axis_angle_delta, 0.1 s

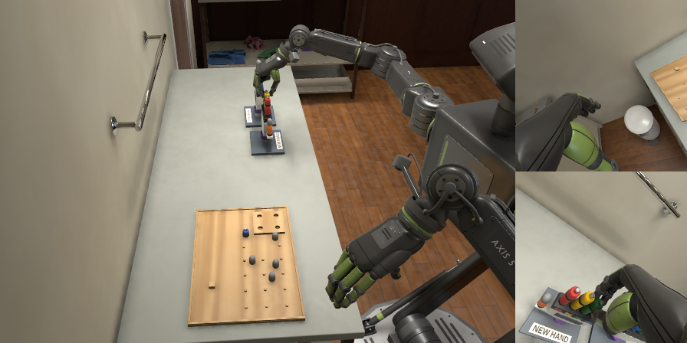R 344 -704 207, 1 -1 -100, 95 -32 1, 10, tips 14 32 124, 24 58 126, 6 57 125, -10 43 56, -22 42 51. L 456 223 336, 0 0 -100, -100 0 0, 96, tips 15 12 123, 21 -106 124, 4 -106 125, -13 -107 122, -28 -104 102. Base. Camera 758 646 949, -21 -76 -61, -96 28 -1

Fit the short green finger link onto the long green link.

right position: 0.0 0.0 0.1; gripper: 1.6; thumb: 0.0 -0.4 0.0; index: 0.0 0.4 0.0; middle: 0.0 0.4 0.0; ring: 0.0 0.0 0.0; little: 0.0 0.0 0.0
left position: 0.0 0.0 0.0
base: 0.0 0.0 0.0
